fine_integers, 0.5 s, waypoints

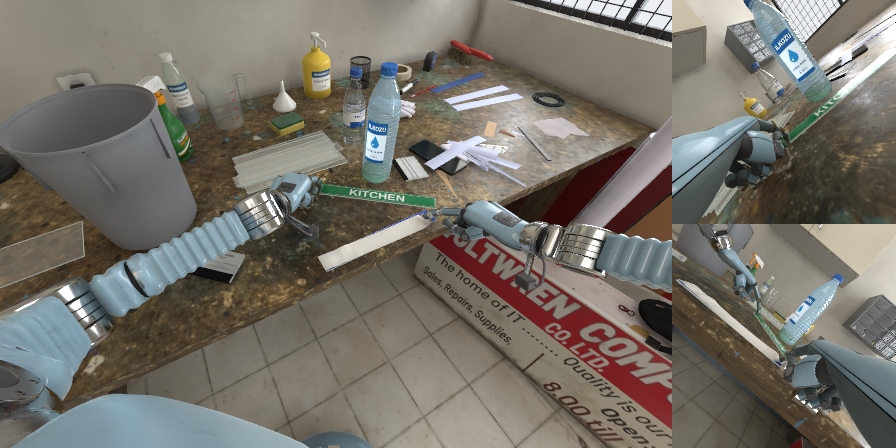R 583 -114 914, 11 13 -98, 64 75 18, 0, tips 35 119 86, 32 167 127, 6 62 69, -9 58 63, -21 58 57. L 573 248 914, 15 2 -99, -99 -7 -15, 0, tips 34 -119 86, 32 -167 127, 6 -62 69, -10 -58 63, -22 -58 57. Head 17 49. Camera 101 23 1434, 63 19 -75, 29 -96 0
58275,-11364,91353,10564,28824,2555,0,3455,11927,8568,3179,16689,12699,606,6245,6892,-918,5816,6255,-2100,5782,5659,57305,24758,91433,-22125,20526,-1505,0,3409,-11910,8565,3154,-16719,12668,616,-6235,6891,-964,-5781,6305,-2170,-5769,5682,2985,8489

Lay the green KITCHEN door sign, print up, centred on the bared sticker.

58279,-11443,91157,10594,28846,2388,0,3472,11915,8570,3205,16326,12830,593,6178,6930,-949,5809,6251,-2077,5799,5714,58032,19099,91352,-22121,20537,-1519,41,3404,-11910,8556,3156,-16643,12678,612,-6240,6932,-997,-5795,6266,-2119,-5763,5684,3007,8479
